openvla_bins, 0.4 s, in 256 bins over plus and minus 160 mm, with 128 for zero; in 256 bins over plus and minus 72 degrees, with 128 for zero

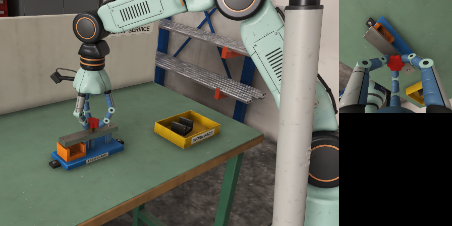R -205 22 956, -10 91 41, 47 -32 82, 28, tips 0 -21 146, 19 11 146, -20 11 146. Base. Camera 536, 11 -90 -42

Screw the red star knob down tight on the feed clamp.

128 128 129 120 196 158 32 128 105 141 155 142 147 101 144 147 128 128 128
